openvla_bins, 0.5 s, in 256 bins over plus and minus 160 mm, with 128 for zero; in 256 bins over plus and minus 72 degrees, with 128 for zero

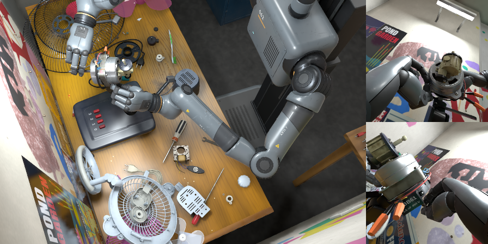R -320 -160 1121, -29 80 52, 1 55 -84, 0, tips 17 38 123, 24 55 124, 6 55 124, -14 42 57. L -224 -112 1130, -91 -42 3, 19 -34 92, 0, tips 18 -35 107, 24 -52 108, 6 -44 69, -13 -41 61. Base. Camera 1384, 4 -38 -93

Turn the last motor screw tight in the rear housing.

128 128 128 128 128 128 0 128 128 128 128 128 128 128 128 128 128 128 128 130 128 130 173 125 135 15 127 132 128 128 124 128 128 128 128 128 128 128 128 128 128
